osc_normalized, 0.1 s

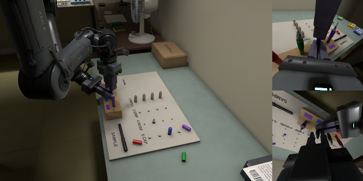R 212 -18 912, 0 0 -100, -65 76 0, 22. L 204 -11 860, 77 -55 -34, -58 -81 0, 11. Base. Camera 176 -724 1409, 17 78 -60, 98 -20 0

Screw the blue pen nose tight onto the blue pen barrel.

[0.000, 0.000, 0.000, -0.002, 0.000, 0.042, 0.42, 0.000, 0.000, 0.000, 0.000, 0.000, 0.000, 1.00, 0.000, 0.000, 0.000]
